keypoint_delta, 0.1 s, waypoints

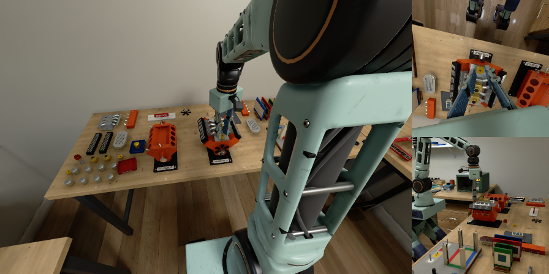R 65 423 450, 0 100 -1, -81 -1 -59, 27. Base. Camera 1392, 0 71 70, 100 0 0

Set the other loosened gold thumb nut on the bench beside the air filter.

R500509500490499490511499511 B500499500
